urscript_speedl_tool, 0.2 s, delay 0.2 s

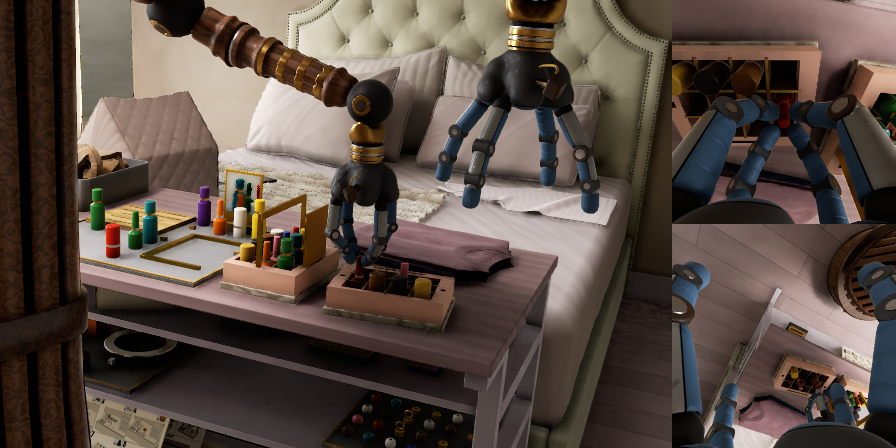R 255 227 1096, 0 100 0, -77 0 64, 195, tips 0 -110 179, 109 0 179, 0 109 179, -109 0 179. L 75 453 1465, 2 100 4, -87 4 -49, 21, tips 0 21 178, 21 0 178, 0 -20 177, -19 0 178. Base. Camera 553, 2 26 96, 100 -6 0

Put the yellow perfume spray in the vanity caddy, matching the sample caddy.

speedl(in_tool([0.000, 0.000, 0.000, 0.00, 0.00, 0.00]), a=5) # right
rq_move(0) # right
set_thumb([0.000, 0.000, 0.000]) # right
set_index([0.000, 0.000, 0.000]) # right
set_middle([0.000, 0.000, 0.000]) # right
set_ring([0.000, 0.000, 0.000]) # right
speedl(in_tool([-0.004, -0.002, -0.058, 0.00, 0.00, 0.00]), a=5) # left
rq_move(202) # left
set_thumb([0.000, 0.033, -0.001]) # left
set_index([0.033, 0.000, -0.001]) # left
set_middle([0.000, -0.036, -0.002]) # left
set_ring([-0.030, 0.000, -0.001]) # left
set_base([0.000, 0.000, 0.00])
